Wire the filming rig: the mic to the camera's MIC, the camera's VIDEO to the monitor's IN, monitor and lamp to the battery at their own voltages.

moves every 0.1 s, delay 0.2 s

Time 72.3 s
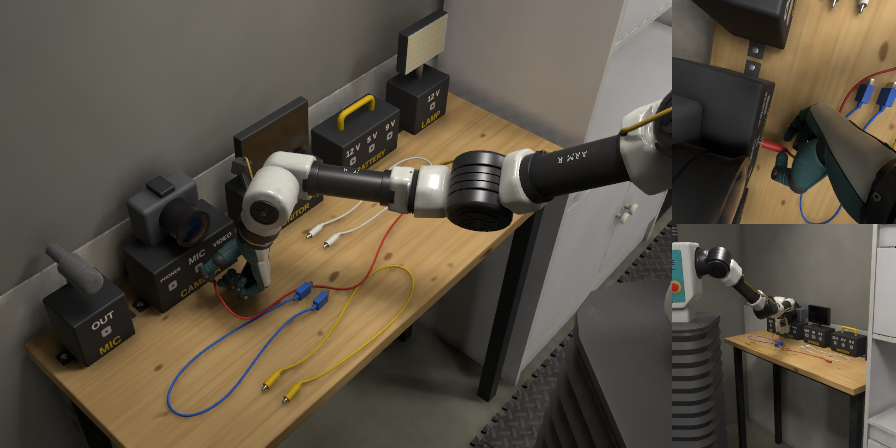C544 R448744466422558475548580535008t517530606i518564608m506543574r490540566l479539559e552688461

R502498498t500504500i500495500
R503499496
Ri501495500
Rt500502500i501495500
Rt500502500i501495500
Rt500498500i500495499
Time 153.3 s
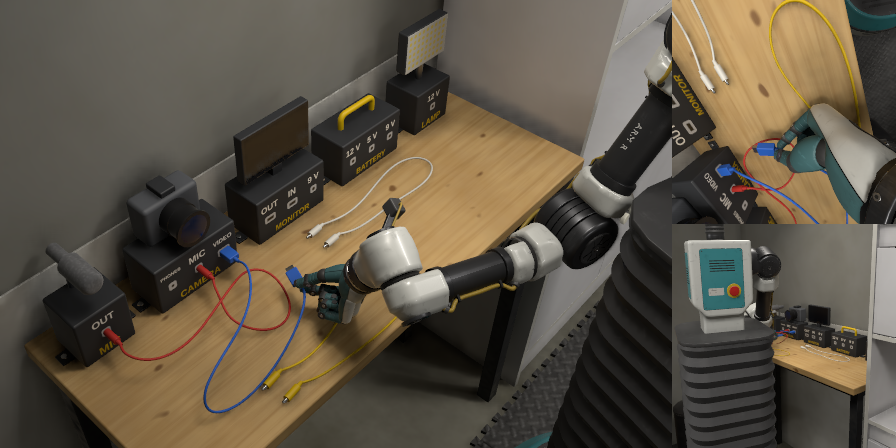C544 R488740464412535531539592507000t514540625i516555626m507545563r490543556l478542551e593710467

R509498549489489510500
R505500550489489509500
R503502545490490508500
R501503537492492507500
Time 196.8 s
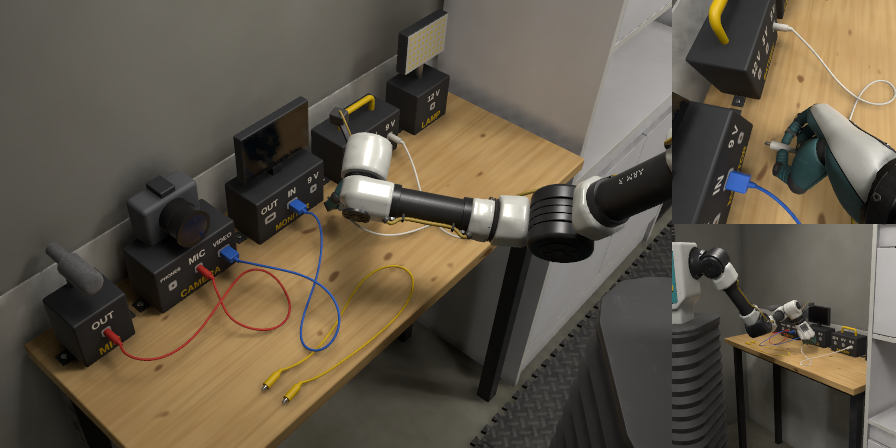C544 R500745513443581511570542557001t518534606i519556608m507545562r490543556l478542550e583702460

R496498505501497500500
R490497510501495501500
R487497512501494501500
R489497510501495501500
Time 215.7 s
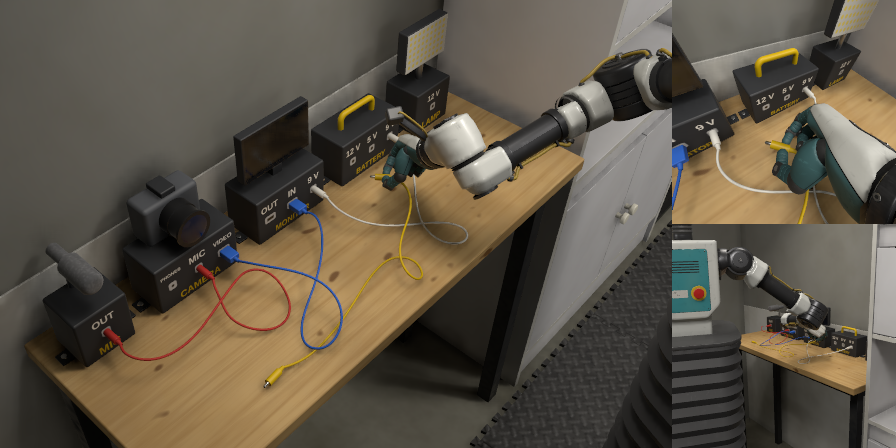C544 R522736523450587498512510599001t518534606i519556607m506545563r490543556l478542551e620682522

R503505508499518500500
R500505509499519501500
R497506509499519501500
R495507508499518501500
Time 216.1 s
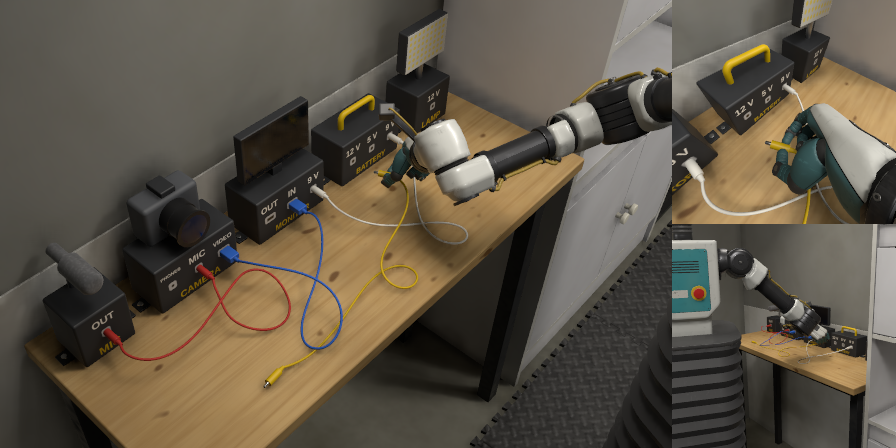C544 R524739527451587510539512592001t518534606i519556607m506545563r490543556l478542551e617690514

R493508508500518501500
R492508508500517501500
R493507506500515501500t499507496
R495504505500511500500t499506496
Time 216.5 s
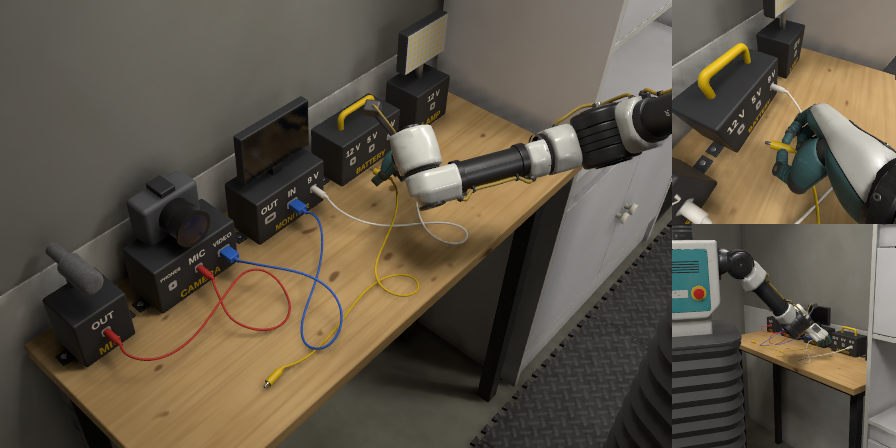C544 R521743532454586521562513578001t518534606i519556607m506545563r490543556l478542551e609695504

R498501503500507500500
R500499501
hold
R501498499
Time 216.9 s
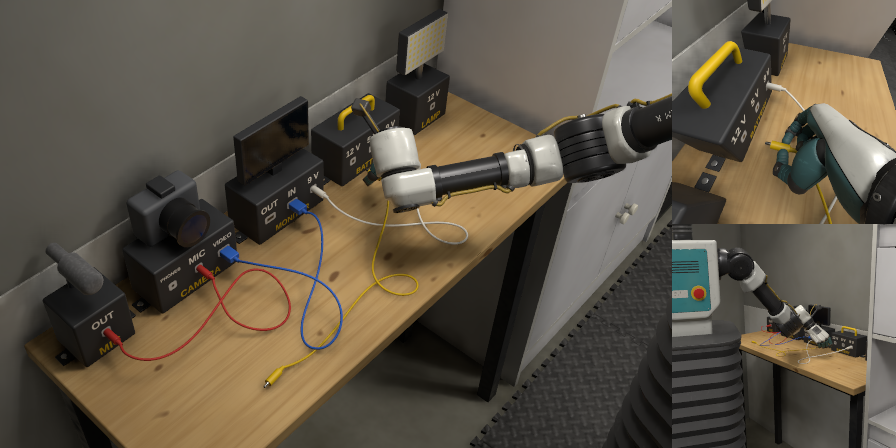C544 R519745534458586528572514568001t518534606i519556608m506545563r490543556l478542551e601695496

hold
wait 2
R496497504
R490497509499500499500
R488496511
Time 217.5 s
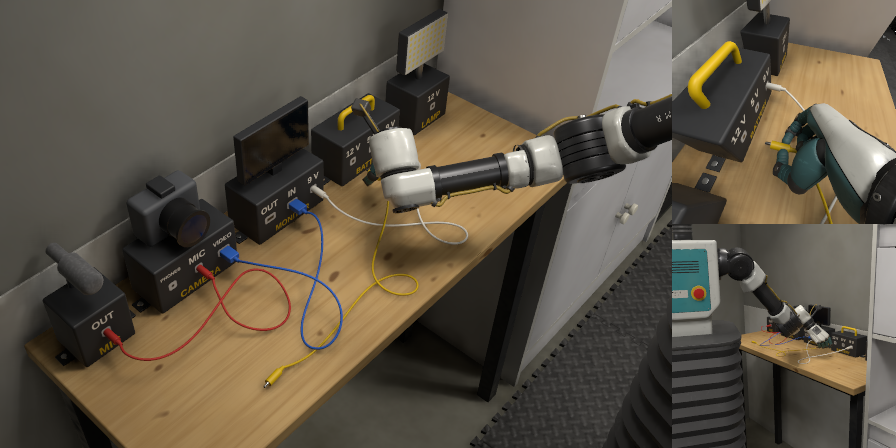C544 R519745534458586528572514568001t518534606i519556608m506545563r490543556l478542551e601695495

R490497510499500499500
R493497507
R496497503
R498498502
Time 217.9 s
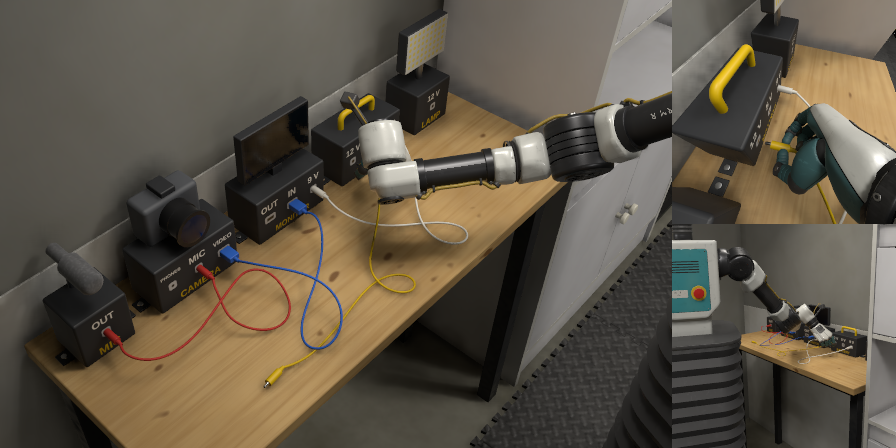C544 R514745539459587526573514567001t518534606i519556608m506545563r490543556l478542551e594692493

R498498502
R498497502500500500500
R498497503t501506497
Rt501508496i501492496
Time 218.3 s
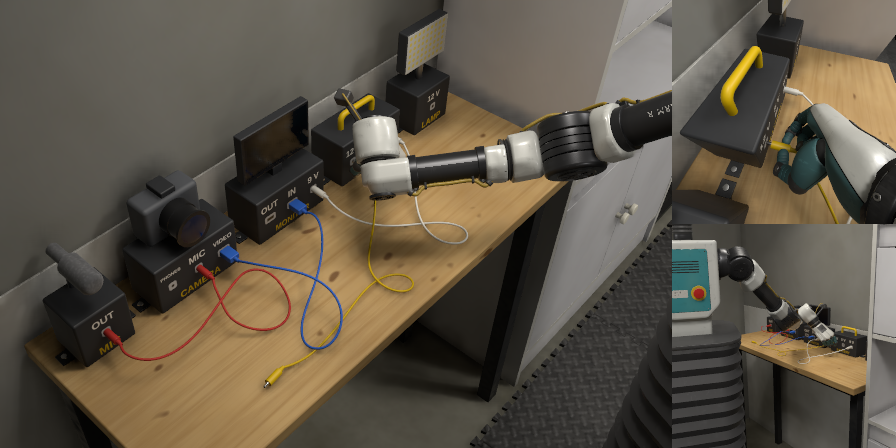C544 R512745540459587526573514567001t517535606i519556608m506545563r490543556l478542551e592691491

R499498501t502510495i502490495
Rt502511494i502489494
Rt503512493i503488493
Rt503516490i504484490
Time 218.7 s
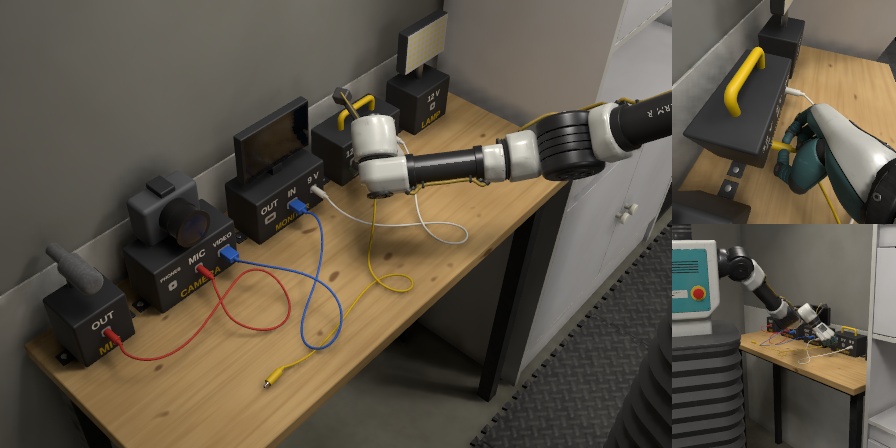C544 R512745541459588526573514567001t517535606i519556608m506545563r490543556l478542551e590690491

R499497502t504521487i505480486
R497497503t504522486i505480485
R496497504t504523485i505478484
R496497505
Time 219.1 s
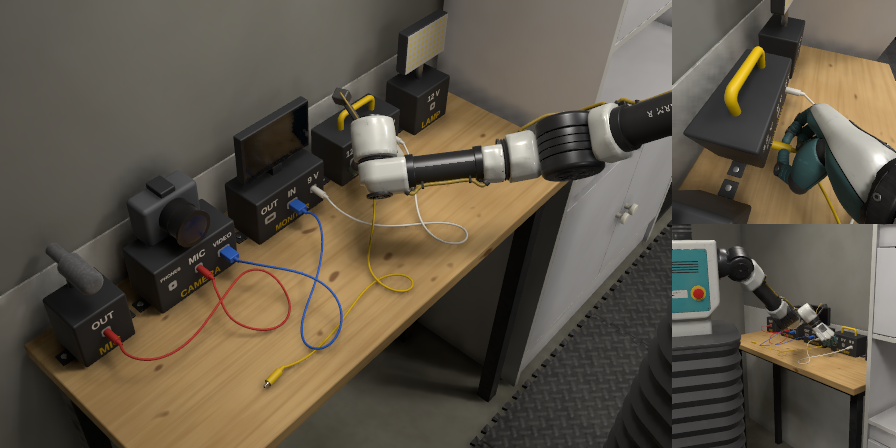C544 R512745541459588526573514567001t517535605i519556608m506545563r490543556l478542551e590690490

R496496505
R496497506
R495497505
R495497505
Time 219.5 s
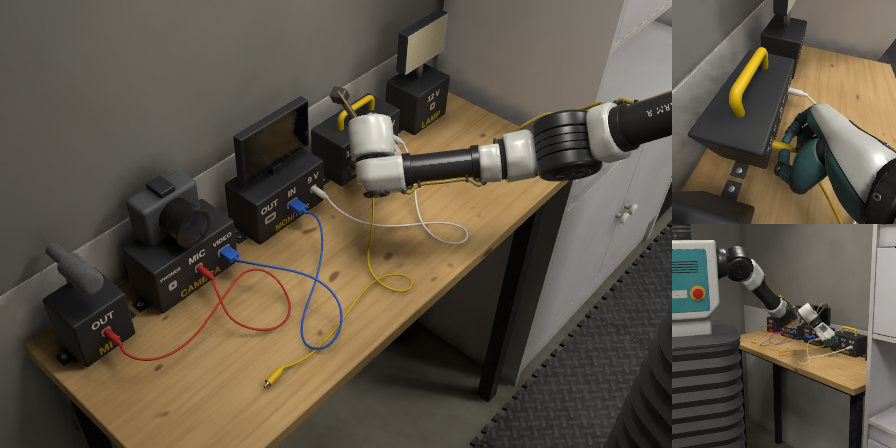C544 R511745542459588526573514567000t516536605i518556608m506545563r490543556l478542551e588689489

R495497506
hold
hold
R498497503t505521487i505478484
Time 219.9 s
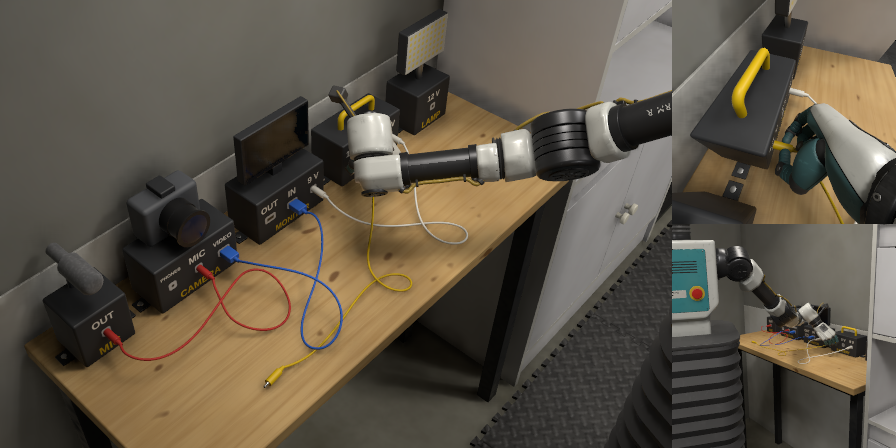C544 R510745542459588526573514567000t515536605i518557608m506545563r490543556l478542551e587688488

R500497501t505519489i505480486
R503497498t505518490i504481487
R505497496t505517491i504482488
Rt504517490
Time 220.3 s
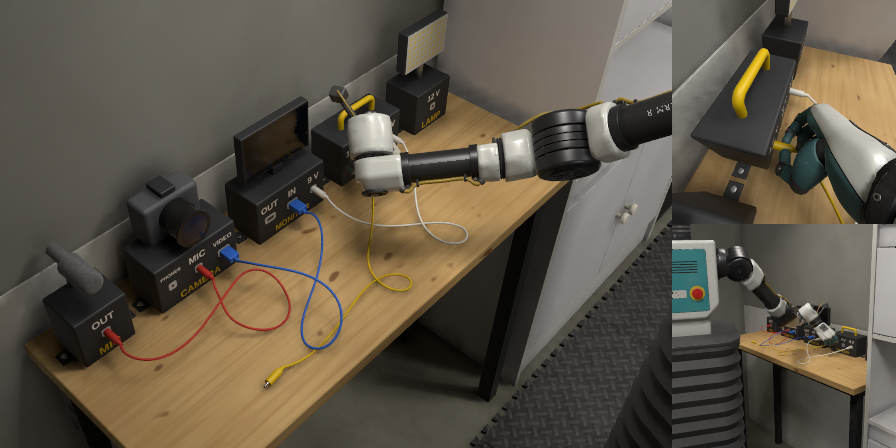C544 R510745542459587526573514567000t515536605i518557608m506545563r490543556l478542551e588689489

R504497497t503515491i503485490
Rt502513493i503487492
Rt502514492
Rt502516491i503486491
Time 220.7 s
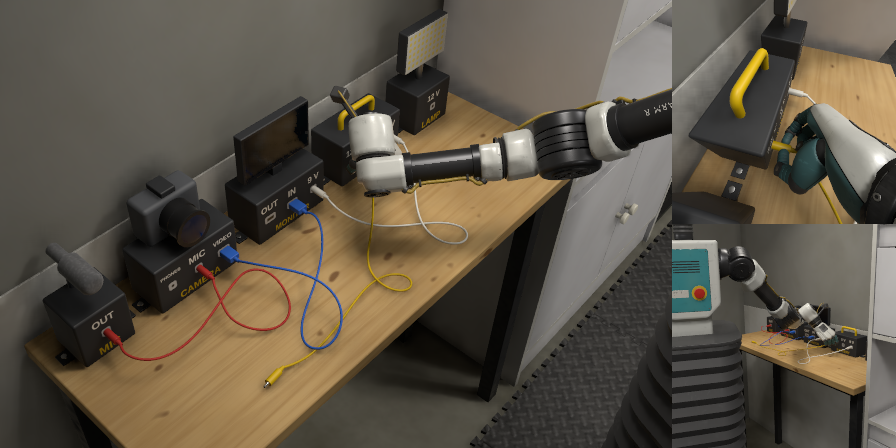C544 R511745542459587526573514567001t517535606i519556608m506545563r490543556l478542551e590690491

R502497499t502516490i504485490
hold
Ri503485490
hold
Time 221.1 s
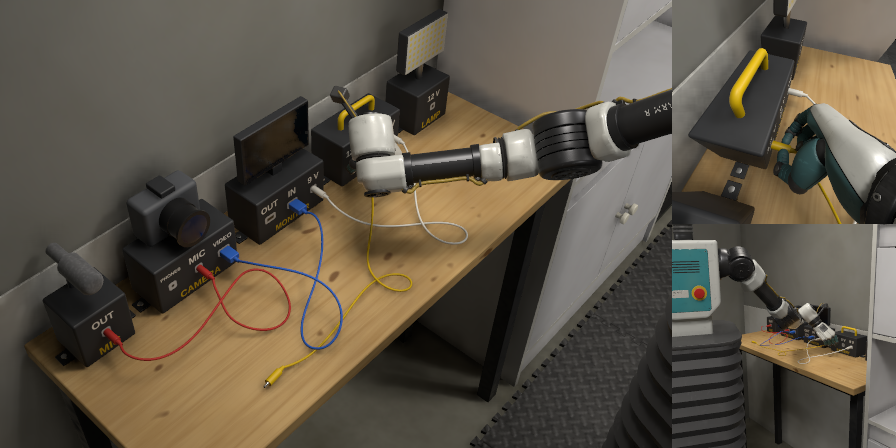C544 R511744541459588526573514567001t517535606i518556608m506545563r490543556l478542551e590690491

R502498499
hold
hold
hold
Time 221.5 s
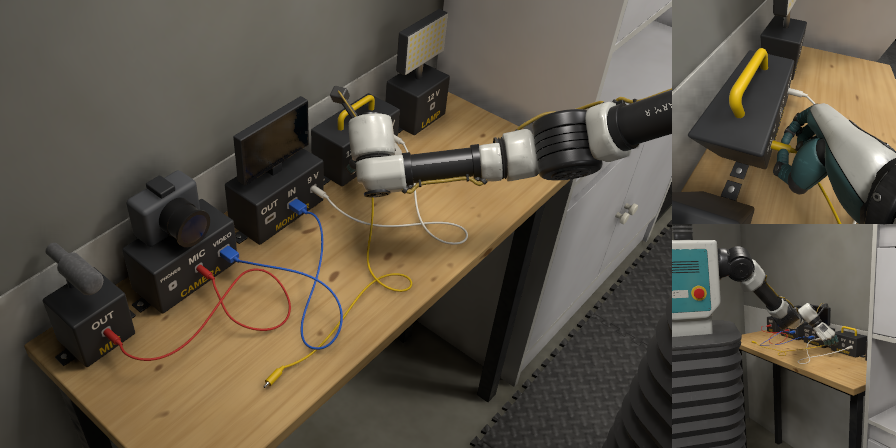C544 R511745541459588526573514567001t517535606i519556608m506545563r490543556l478542551e590690490

Rt501516491i502486491
Rt500508496i501493496
Rt500499500i500499500
Rt500497500i500502500
Rt500495500i499505500
Rt500491501i499510499m500499503r500498502l500499502
Rt500495500m500498507r500499503l500499503
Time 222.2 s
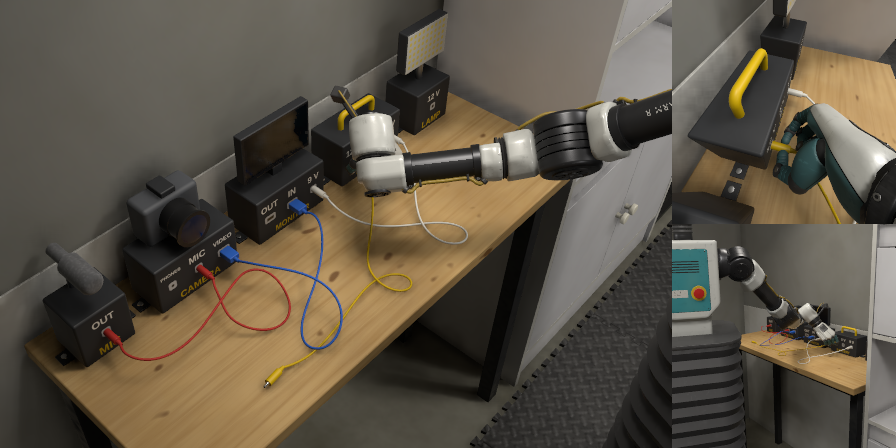C544 R511744541459587526573514567004t517533606i519558609m506545563r490543556l478542551e590690490

Rt500499500m500498507r500498507l501498506
Ri499501500m500500507r500500505l501499503
Rm500500505r500499502
Rr500500502l500500502
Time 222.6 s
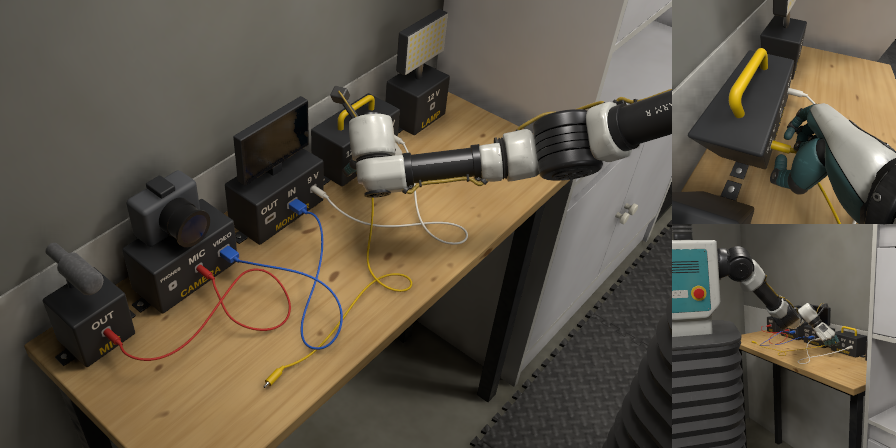C544 R511745541459587526573514567013t517527607i518567608m506543570r490541561l478540555e590690490

R503491498l500500503
R507481496r500500502l500500502
R509474491r500500502l500500502
R509472484
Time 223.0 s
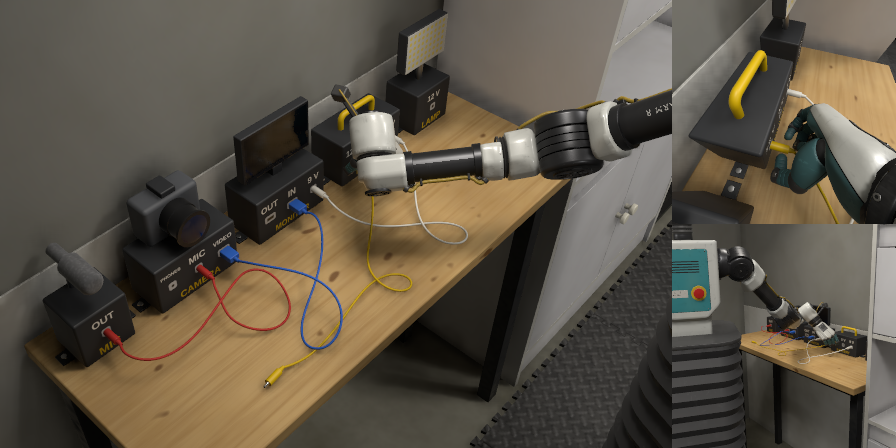C544 R511742541459587526573514567012t517528607i517566608m506543574r490541564l478540558e590690491

R506471474500498500500r500499501
R503473463501495500500r500499501l501499501
R498481459501490500500
R494491462501486500500
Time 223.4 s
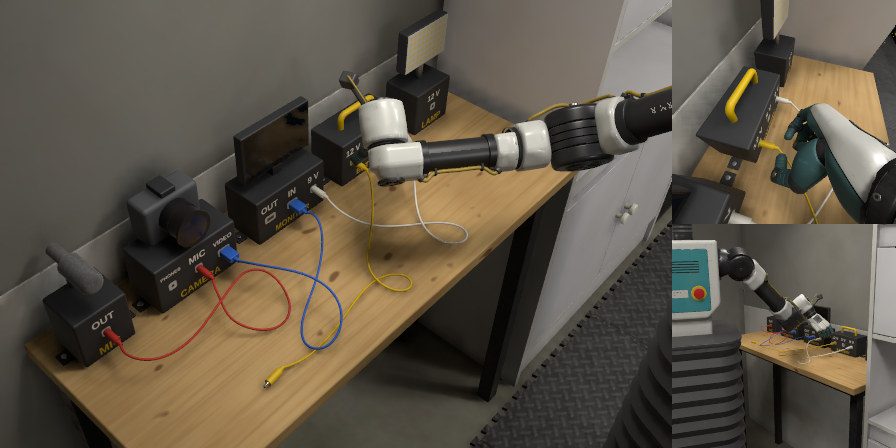C544 R514731533458587526571514569012t517528607i517566608m506543574r490541565l478540559e596691497

R492497466501483500500
R491498468502482500500
R491498468502482500500
R491498467502482501500
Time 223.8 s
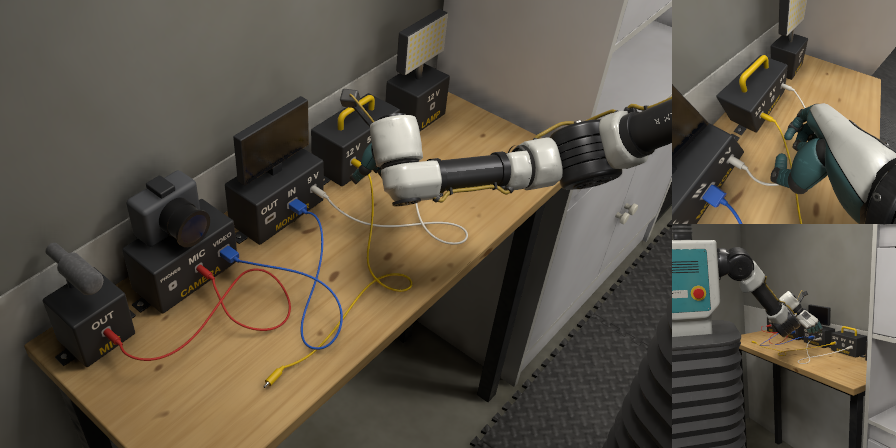C544 R511728516454587518555512583012t517528607i517566608m506543574r490540566l479539560e598696492

R491498467502481501500
R491498468501482500500
R491498469501482500500
R490498468502482501500
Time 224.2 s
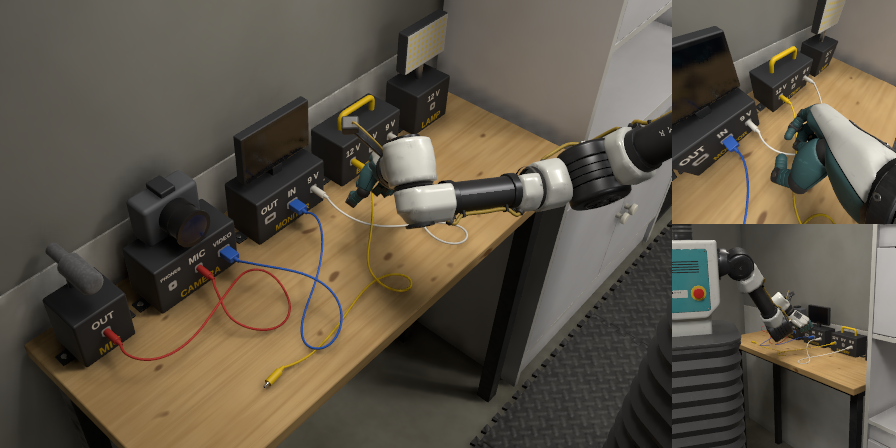C544 R507728502450586507530510595012t517528607i517566608m506543574r490540566l479539560e601700486

R491498468502482501500
R491497468501482501500
R491497468501482501500
R491498467502482500500
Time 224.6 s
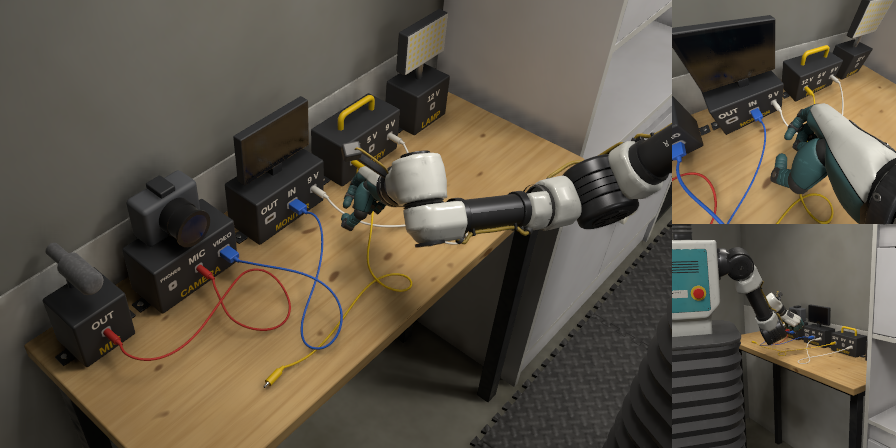C544 R502727488450586495504508600012t517528607i517566608m506543574r490540566l479539560e603704480

R490498468502482500500
R490498468501481501500
R490498468501481501500
R490497468502482501500
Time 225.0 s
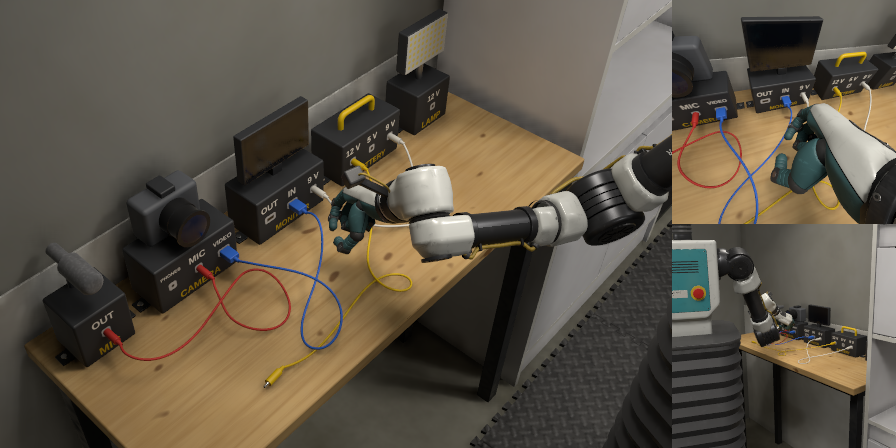C544 R498727474452586484476505597012t517528607i517566608m506543574r490540566l479539560e603706473

R490498467502482501500
R488499465501482500500
R486501463501482500500
R483502462502482501500
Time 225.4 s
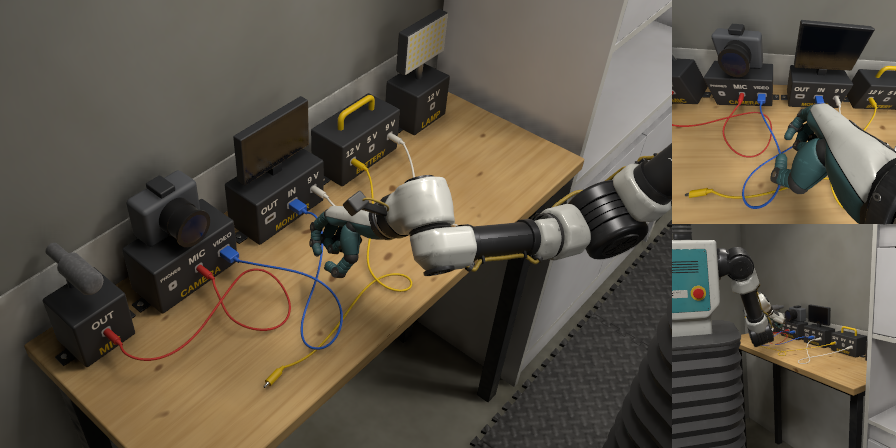C544 R493727459458587473451503587012t517528607i517566608m506543574r490540566l479539560e603707467

R482504460502482501500
R481505458501482500500
R483515463501485500500
R488528474501490501500
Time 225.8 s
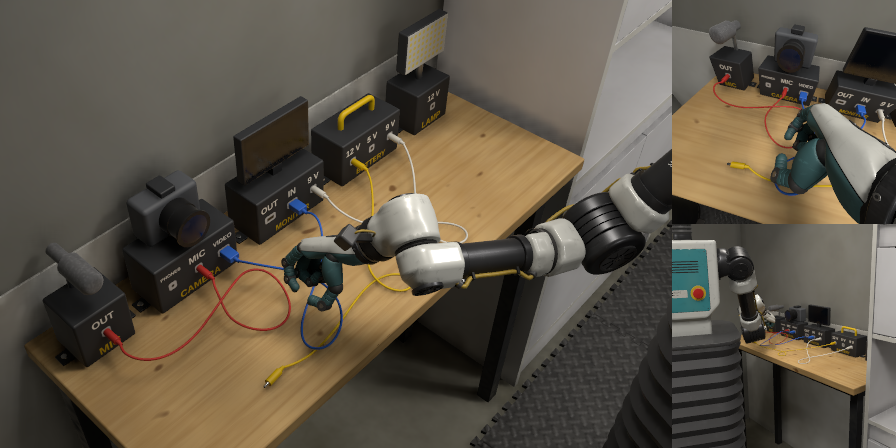C544 R486729442466587465429501570012t517528607i517566608m506543574r490540566l479539560e599705457

R494533485500495501500
R498528494
R500517499
R501507500500500500500
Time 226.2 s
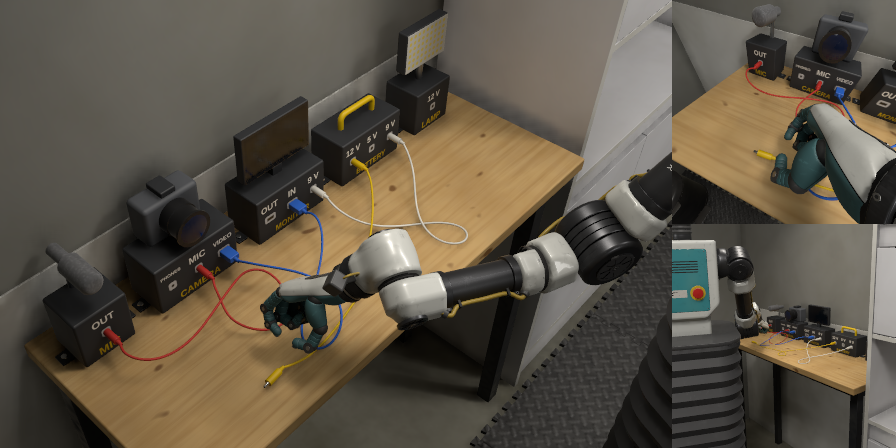C544 R481741432471588462420500560012t517528607i517566608m506543574r490540566l479539560e595702450

hold
R502498500
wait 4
R502498500
hold
hold
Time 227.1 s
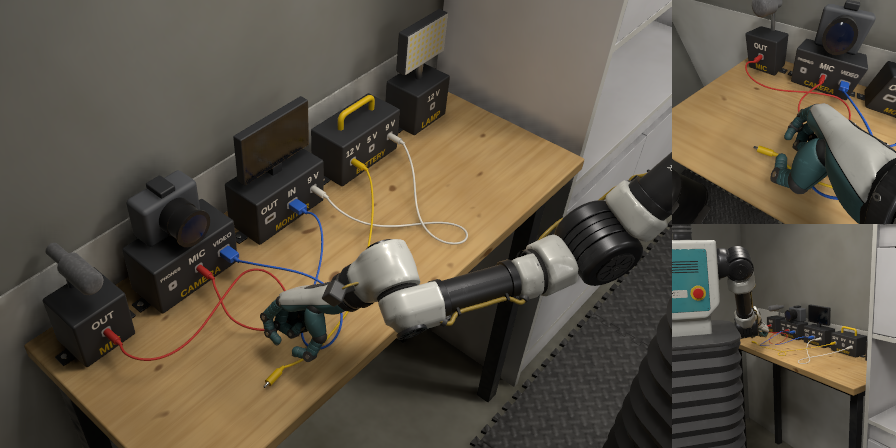C544 R481744432471588461420500560012t517528607i517566608m506543574r490540566l479539560e594702449

R501499499
R497504496
R493511492500499500500
R491515490
R492516491
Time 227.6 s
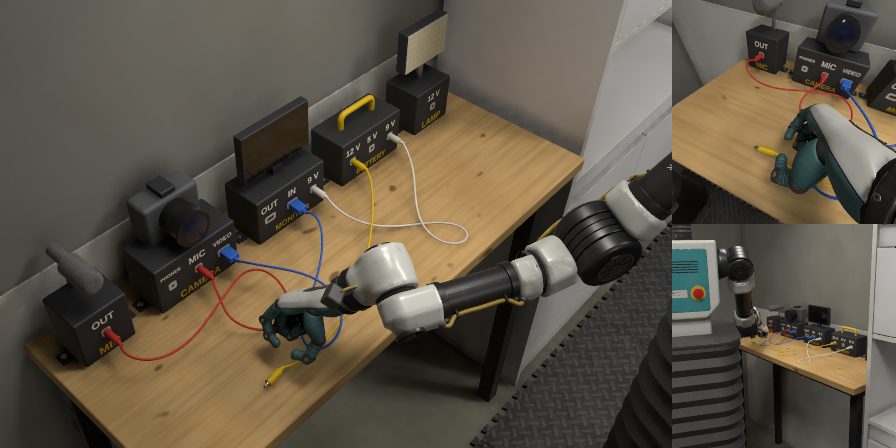C544 R480746431471588461420500560012t517528607i517566608m506543574r490540566l479539560e594701449

R496513493
R499509496500499501500
R501507498
R501506499
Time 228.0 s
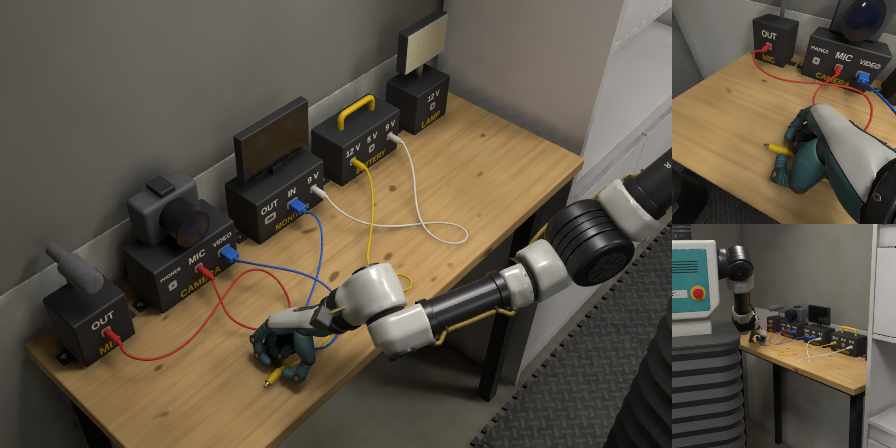C544 R476753428471588461420500559012t517528607i517566608m506543574r490540566l479539560e589697445

hold
hold
hold
Rt500505500i500495500
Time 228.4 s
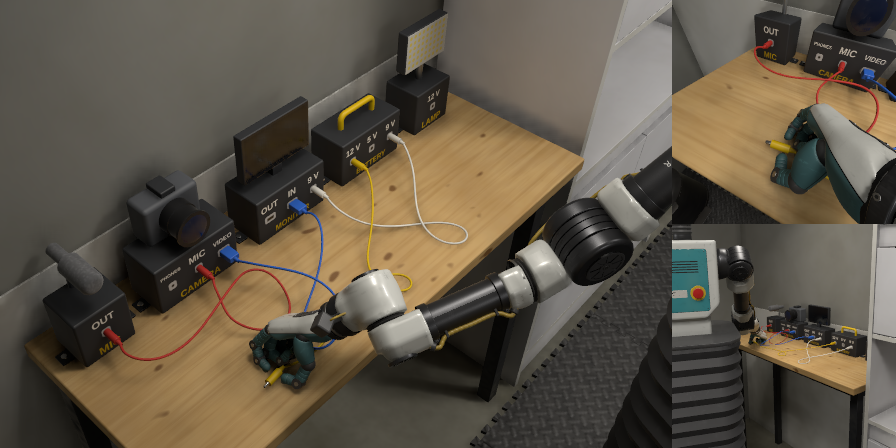C544 R476756428471587461419500559011t517528606i517566608m506543574r490540566l479539560e588696444

R502500499
Ri501495500
Ri501495500
Ri501495500
Rt500501500i501495500
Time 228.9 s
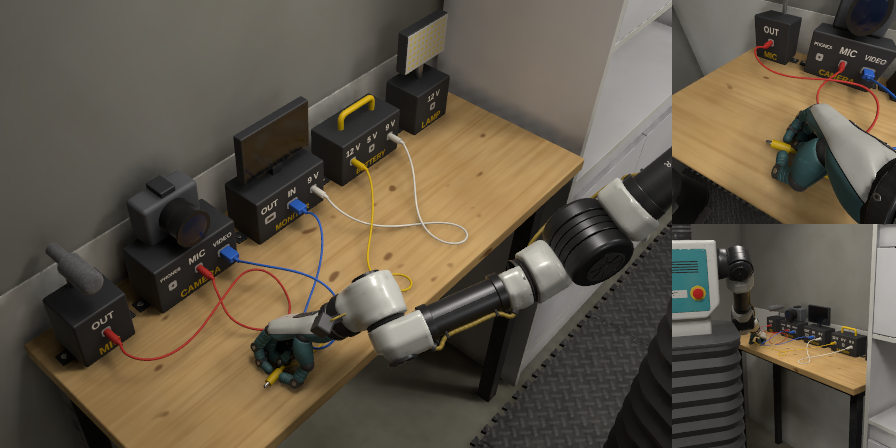C544 R476756427471587461419500559004t518533606i518561608m506543574r490540566l479539560e588696444

Rt500503501i500499500
Rt500503498i500496497r500500499l500500499
Rt501509495i502491494m500500497r500500497l500500497
Rt501513492i503487491l501500497
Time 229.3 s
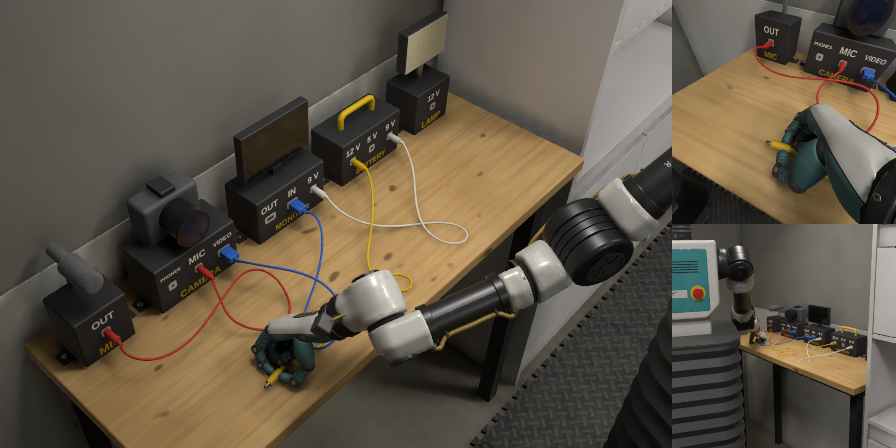C544 R476756427471587461419500559002t518534607i519558608m506543574r490540566l479539560e588696444

R501499500t501512494i502488493m500500497r500500497
Rt501513494i502487493m500500497r500500497l501501497
Rm500500497
Rm500500497r500500497l500500498
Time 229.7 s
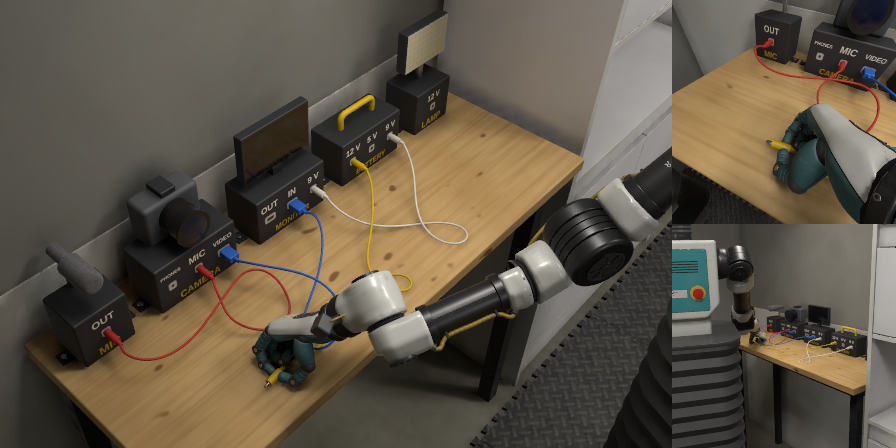C544 R476756427471587461419500559000t518535605i519557607m507543570r490540563l479539557e588696444

Rt501513493m500500497r500500497l500500498
R504496498500501500500
R510490493500502500500t501514493i502486492m500500497r500501498l500501498
R517486488500503500500t501510495i502490494r500501498l500501498
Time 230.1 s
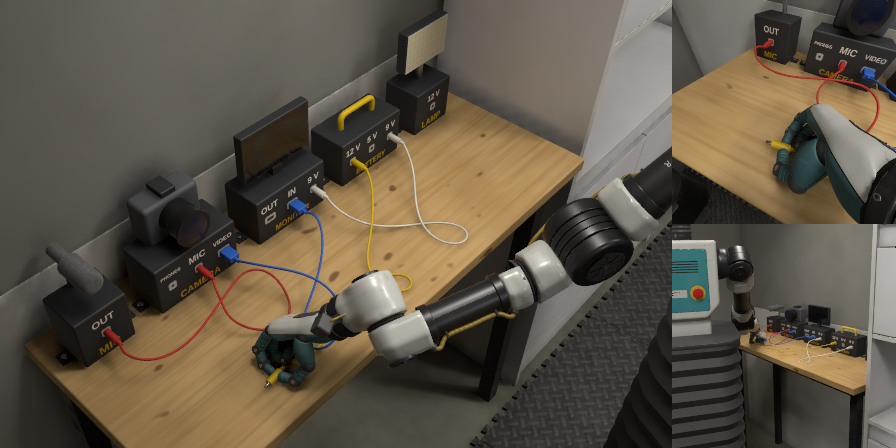C544 R476756427471587461419500559000t518535606i519556607m507543566r490540559l479540554e588695444

R523486484500504500500t500505497i500494497m500501498
R527487488500505500500t501506496i500493496r499501499l500501499
R529483498500505500500t501508495i500492495m500501499
R531477510500505500500t502510495i502490495m500501499r499502499
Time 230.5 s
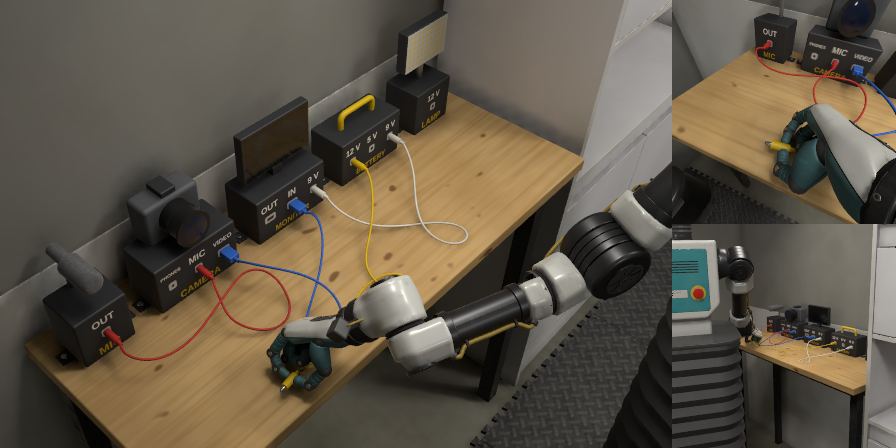C544 R484751422470588462422500563000t517535606i519556608m507544564r491541557l479541551e595701443

R532472521500504500500t502511494i502489494
R533472528500505500500t502513493i502488492
R535474532500506500500t502515492i499486491
R536478535500508500500
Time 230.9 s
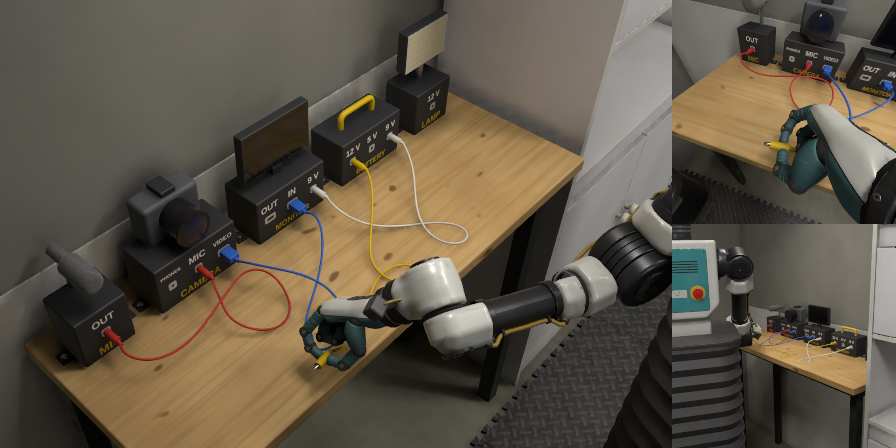C544 R497742428467587465427500569001t518535606i524556608m507545563r490542556l478541551e608709446

R536483537500510500500t502516492i503486492
R536486538500511500500
R535487538500511499500
R534488538500512499500
